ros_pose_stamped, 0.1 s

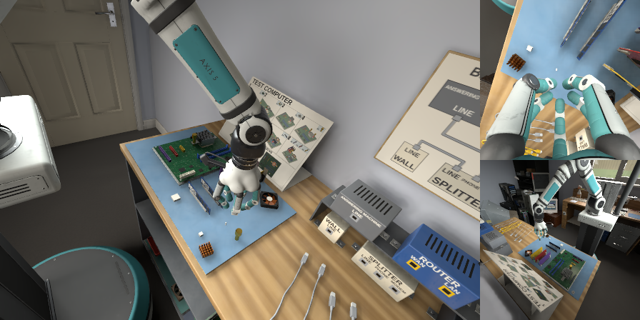R 507 -285 106, 0 0 -100, 93 -36 0, 27, tips 0 -22 147, 20 -7 146, 13 17 146, -13 18 146, -20 -6 147. Base. Camera 206 -556 581, 57 54 -62, 77 -62 17
pose: {position: {x: 0.5072, y: -0.2852, z: 0.1056}, orientation: {x: 0.823, y: 0.568, z: 0.001, w: 0.000}}
gripper: {position: 0.0275}
thumb: {thumb_x: 0.0000, thumb_y: -0.0220, thumb_z: 0.1466}
index: {index_x: 0.0198, index_y: -0.0066, index_z: 0.1462}
middle: {middle_x: 0.0131, middle_y: 0.0169, middle_z: 0.1461}
ring: {ring_x: -0.0129, ring_y: 0.0176, ring_z: 0.1463}
little: {little_x: -0.0202, little_y: -0.0063, little_z: 0.1465}
base: {forward: 0.0000, left: 0.0000, turn_left: 0.000}

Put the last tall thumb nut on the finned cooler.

pose: {position: {x: 0.4979, y: -0.3246, z: 0.0861}, orientation: {x: 0.743, y: 0.669, z: -0.001, w: 0.001}}
gripper: {position: 0.0276}
thumb: {thumb_x: 0.0000, thumb_y: -0.0222, thumb_z: 0.1463}
index: {index_x: 0.0198, index_y: -0.0064, index_z: 0.1463}
middle: {middle_x: 0.0129, middle_y: 0.0171, middle_z: 0.1460}
ring: {ring_x: -0.0126, ring_y: 0.0177, ring_z: 0.1462}
little: {little_x: -0.0203, little_y: -0.0064, little_z: 0.1465}
base: {forward: 0.0001, left: 0.0000, turn_left: 0.000}
